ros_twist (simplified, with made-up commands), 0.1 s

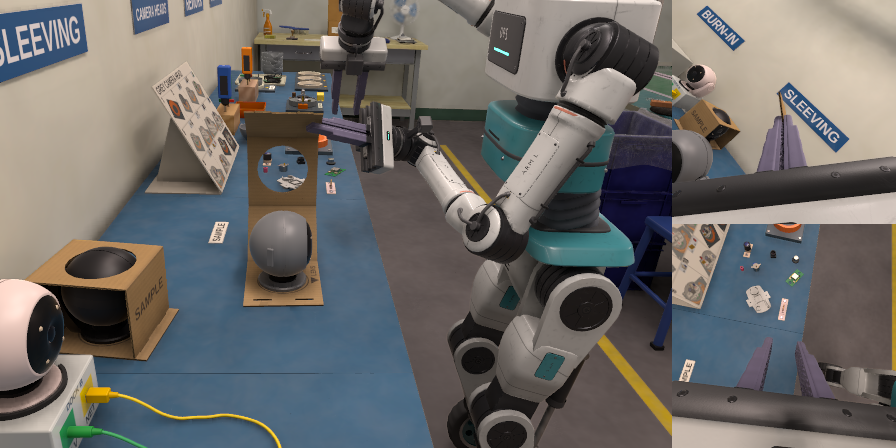R 432 -134 255, 5 -49 -87, -99 -10 0, 36. L 493 92 270, 84 46 28, 5 -58 81, 2. Base. Camera 469 1093 517, -2 -91 -40, -100 0 4

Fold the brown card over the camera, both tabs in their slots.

right_twist: {linear: {x: 0.000, y: 0.000, z: 0.000}, angular: {x: 0.00, y: 0.00, z: 0.00}}
right_gripper: {position: 0.036}
left_twist: {linear: {x: -0.018, y: 0.155, z: -0.061}, angular: {x: -1.11, y: -0.12, z: -0.01}}
left_gripper: {position: 0.000}
cmd_vel: {linear: {x: 0.000, y: 0.000}, angular: {z: 0.00}}
